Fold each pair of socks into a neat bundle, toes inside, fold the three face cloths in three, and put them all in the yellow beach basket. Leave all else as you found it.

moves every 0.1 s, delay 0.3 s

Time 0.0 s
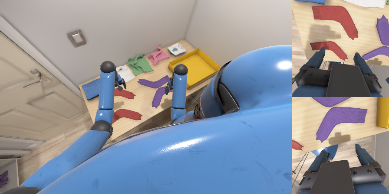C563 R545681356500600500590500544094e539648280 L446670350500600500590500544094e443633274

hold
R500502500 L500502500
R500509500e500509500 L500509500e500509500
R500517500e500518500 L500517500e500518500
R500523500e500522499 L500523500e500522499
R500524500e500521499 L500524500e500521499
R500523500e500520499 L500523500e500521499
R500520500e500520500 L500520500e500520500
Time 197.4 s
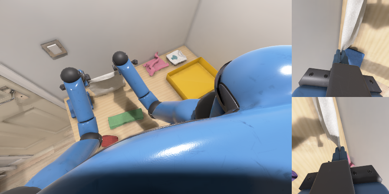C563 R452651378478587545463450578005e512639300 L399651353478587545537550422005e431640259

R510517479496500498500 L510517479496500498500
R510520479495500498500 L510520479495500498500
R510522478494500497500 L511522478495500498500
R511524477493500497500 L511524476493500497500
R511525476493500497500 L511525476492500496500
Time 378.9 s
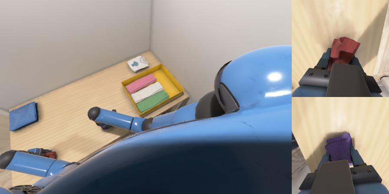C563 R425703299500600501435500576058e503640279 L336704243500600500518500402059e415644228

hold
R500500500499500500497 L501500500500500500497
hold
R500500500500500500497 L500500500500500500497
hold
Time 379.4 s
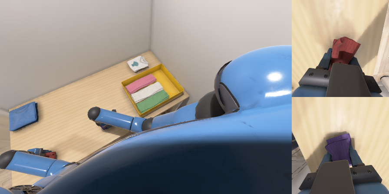C563 R425703299500600500435500576050e503640279 L336704243500600500518500402050e415644228

R501501500500500500497 L500499500500500500497
hold
R500500500500500500497 L500500500500500500497
hold
R500500500500500500497 L500500500500500500497
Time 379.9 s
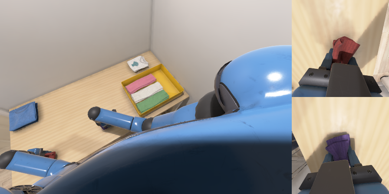C563 R425703299500600500435500576041e503640279 L336704243500600500518500402041e415644228

hold
hold
hold
R500500500500500500497 L500500500500500500497
hold
R500501500500500500497 L500499500500500500497
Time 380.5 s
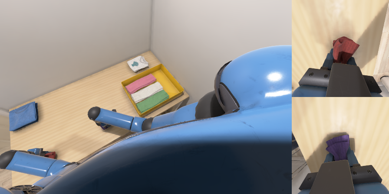C563 R425703299500600500435500576036e503640279 L336704243500600500518500402036e415644228

hold
R501500499500500499497 L500500500500500500497
hold
R500501500
hold
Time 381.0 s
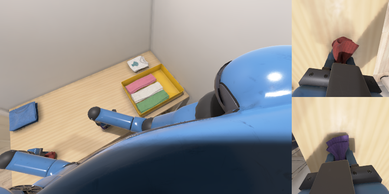C563 R425703299500600500435500576031e502640279 L336704243500600500518500402030e414644228

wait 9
R500495501 L501494500
R501488501 L501488501
R502482502 L502482502
R502478502 L502478502
R502475502 L502476502
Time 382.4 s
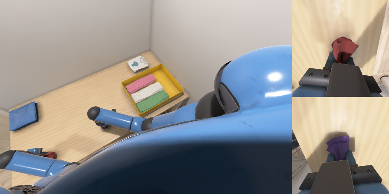C563 R425701299500600500435500576031e503640279 L337701243500600500518500402030e415644228

R502474503 L502475503
R502476503 L502475503
R502479502 L502478502
R502483502 L501483502
R501487501 L501487501
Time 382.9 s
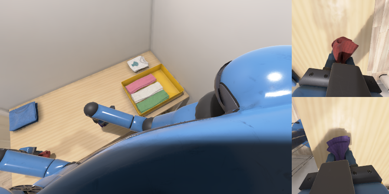C563 R426688301500600500435500576031e503640280 L338688245500600500518500402030e415644229

R500493500
R500498500 L500498500
L500500500
hold
hold
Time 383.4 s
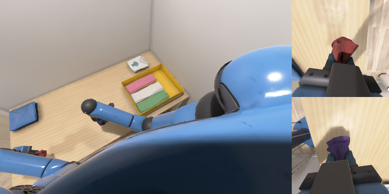C563 R427682301500600500435500576031e502640280 L338683245500600500518500402030e414643229

hold
R504499504501503501500 L504498507501501501500
R509497509502505501500 L508497516502502501500
R513496514502507501500 L512496523502502500500
R516496517503509501500 L515495528503503500500
R518496519504511501500 L517495532504504501500
R519495520504512501500 L518495535504505501500
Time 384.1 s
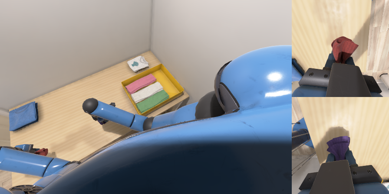C563 R429681304499600502439498579031e505641281 L340682250500600502516502401030e416644230

R519494522504513502500 L520494538504505501500
R520495523504513502500 L522494541504505501500
R519495523504513502500 L523495543504506501500
R518495523504513503500 L523495543504506501500
R516495522504513503500 L523495542504506501500
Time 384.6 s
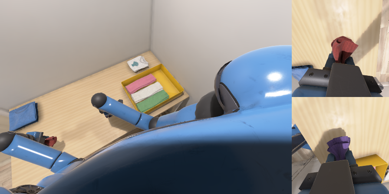C563 R441679317497599510461490591031e513644281 L352679272498600509507509401030e421645233

R515496520503513502500 L523495542503506500500
R511497518503512503500 L522496540503506500500
R508498516503511503500 L521498538503506501500
R506498514502511502500 L521498537502506500500
R504498513501510502500 L522498537502506500500
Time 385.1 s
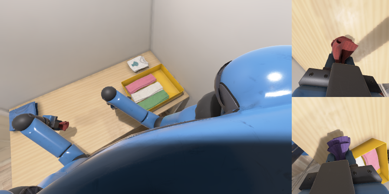C563 R448676327496599517483483597031e518645282 L363677293498599514496514401030e423645238

R502499513501510503500 L523499539502506500500
R502499514501510503500 L525499540502507500500
R501499514501510503500 L526498541502507500500
R501499514501510504500 L526499542502507500500
R501499514501511503500 L526499543502508500500
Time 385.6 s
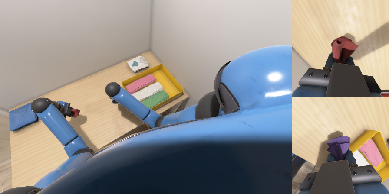C563 R451676335494598520504480598031e518645283 L375676315499598518484517403030e424643246

R501499513501511503500 L527499543502508500500
R500499513501510503500 L527498542502508501500
R500499513501509503500 L527498542502508501500
R500499512500509503500 L526499540502507500500
R500499511500509504500 L526499539502507500500
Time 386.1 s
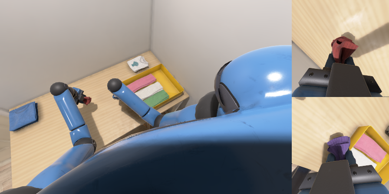C563 R451675344492597524527479594031e517644286 L392676341501598521469520407030e424639259

R500499511501509503500 L524499537502507500500
R500499510501508503500 L522498534502506500500
R500499509500507503500 L520498531502506500500
R500499508500506502500 L519499528502506500500
R499499507500505502500 L516499524502505500500
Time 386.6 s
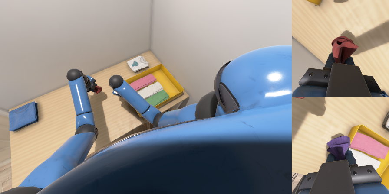C563 R451675349491596526542480589031e516643288 L404675360503597523457522412030e426631273

R499500506500505502500 L514499520501504501500
R499500504500504501500 L510499516501503501500
R499499503 L508499511501502500500
R500499501500501500500 L504499505
hold
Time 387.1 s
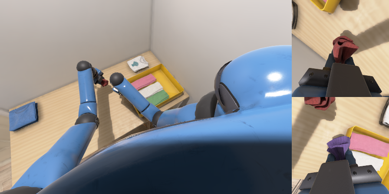C563 R451675354490596526552483583031e515643290 L413675374505597524449523417030e428624283

hold
hold
hold
hold
B500498497
B500497494
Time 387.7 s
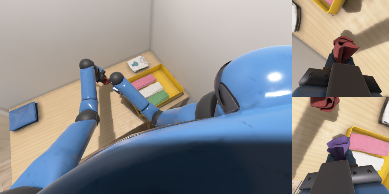C563 R451675354490596526553483583031e515643290 L415675376505597525448524418030e429624284

B500496492
B500495491
B500493488
B500492486
B500492485
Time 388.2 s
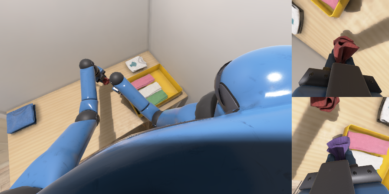C563 R451675354490596526553483583031e515643290 L415675376505597525448524418030e429624284

B499492485
B499491484
B500491484
B500492484
B500492485
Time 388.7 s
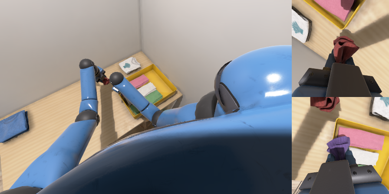C563 R451675354490596526553483583031e515643290 L415675376505597525448524418030e429624284

B500493486
B500494488
B500495490
B500495492
B500497495
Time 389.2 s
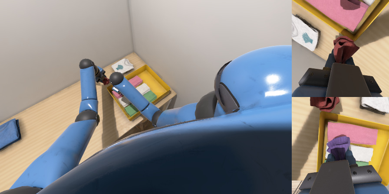C563 R451675354490596526553483583031e514643290 L414675376505597525448524418030e428624283

B500499498
B500497493
B499489479
B499480463
B498472450
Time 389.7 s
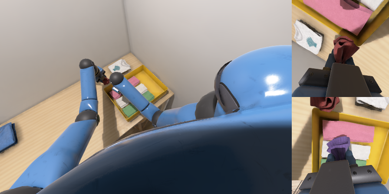C563 R451675354490596526553483583031e515643290 L415675376505597525448524418030e429624284

B498467441
B498466437
B498468441
B498474450
B498481464
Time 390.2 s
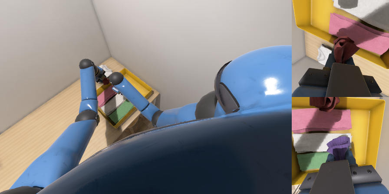C563 R450675354490596526553483583031e514643289 L414675376505597525448524418030e428624283

B499491481
hold
hold
R497500500
hold
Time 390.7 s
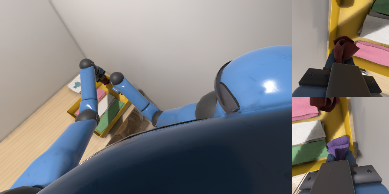C563 R450675354490596526553483583031e514643290 L414675376505597525448524418030e428624284

hold
hold
hold
hold
L499501499
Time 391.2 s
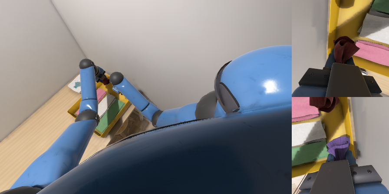C563 R450675354490596526553483583031e514643290 L414675376505597525448524418030e428624283

R500504500 L502504499
R501508500 L505507499
R501511500 L507511499500501499500
R501514500500501499500 L507514498
R501516500499501499500 L505516498499501499500
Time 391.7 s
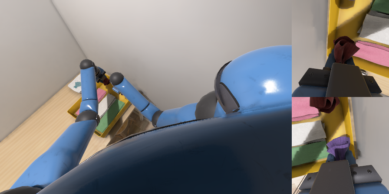C563 R451677354490596526553483583031e516643290 L416677376505597525448524418030e429624283

R500516500 L503517498
R500517501500500499500 L502518499
R500518500500500499500 L501519500
R500520500499500499500 L501520500499500500500
R501522500 L500521500
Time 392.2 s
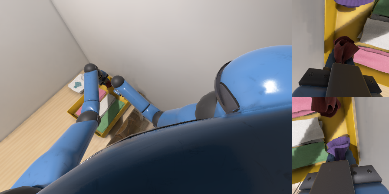C563 R451687355492596526554482582031e516643289 L418687375507597524448524418030e430624283

R501520500499500499500 L500520501499500500500
R500519500 L500519500
R500515500 L500515500
R500510500500500499500 L500510499
R500505500 L500505499500500500500
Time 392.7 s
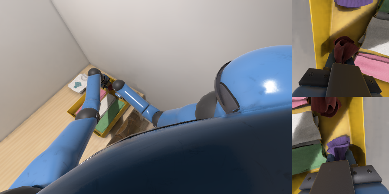C563 R451699355494597524553483583031e516643289 L418699376507597522448523418030e429621286

hold
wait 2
R501499499500500500540 L500499500500500500540
R500499499500500500540 L500499500500500500540
R500500500500500500540 L500500500500500500540
R500500500500500500540 L500500500500500500540
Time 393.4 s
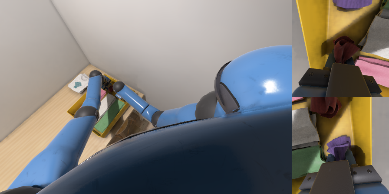C563 R451700355495597524553482583031e516643289 L418701376507597522448523418030e429620288

R500499500500500500533 L500499500500500500534
hold
hold
R500500500
hold
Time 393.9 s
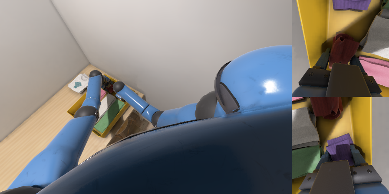C563 R451700355495597524553482583071e515643290 L418700376507597522448523418076e429620288

hold
hold
R500499500
L500499499
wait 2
L500499501
hold
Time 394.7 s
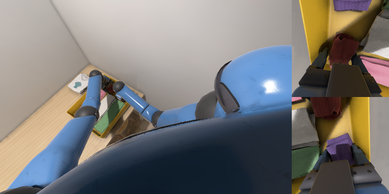C563 R451700355495597524553482583075e515643290 L418700375507597522447523418076e429620287

hold
hold
R500496499 L500496500
R500493499 L500493499
R500490499 L500490499
R499487499 L500487498
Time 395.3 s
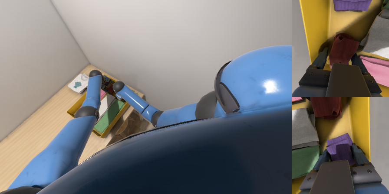C563 R451700355495597524553482583075e515643289 L418700376507597522448523418076e429620287

R499485499 L499485498
R499484498 L499484499
R499481498 L499482498
R499479498500500501500 L500479497
R499477497 L500476497
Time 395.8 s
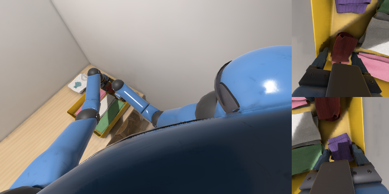C563 R451692354495597524553482583075e515643290 L418692375507597522448523418076e429623285

R500476497 L500476496
R500479498501500501500 L499480496
R500485498 L500485498
R500492498 L500492499
L500497500
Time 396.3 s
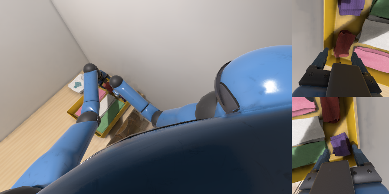C563 R450680353493597525554483583075e515643290 L417680373507597522448523418076e429625282

hold
hold
R505490495503500500519 L493489492503498501519
R511480489507501501500 L485478484507496502500
R514477485509501501500 L479474477508495503500
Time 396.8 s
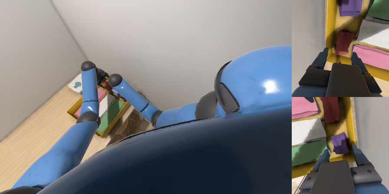C563 R450678352493597525554483583075e514643290 L417678373507597522448523418076e429625282

R515478483508501501500 L476475472508494503500
R514484484505500501500 L476483470506493503500
R513490487502500501500 L476491469503493502500
R512493488501500501500 L475494467501493501500
R512493487502500501500 L475494464501493501500
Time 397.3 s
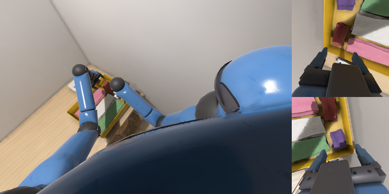C563 R457667345491592537555473579094e522646282 L406666361499593535455531417094e428636268

R512493486502500501500 L474494460501493501500
R511494485501500501500 L474495458501492501500
R511494485501500501500 L473495457500492501500
R512495486501500501500 L473496457500492502500
R511495487501500501500 L474497457500492502500
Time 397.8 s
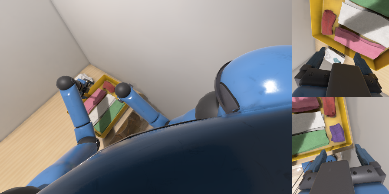C563 R463664338489591540555472578094e530647276 L394663342493592537465533412094e428642252

R510495488 L474497457500492501500
R510496488501500500500 L475497459500492501500
R509497489501500501500 L477497461500493501500
R508497490 L479498463500493501500
R507498491 L480498467499494501500
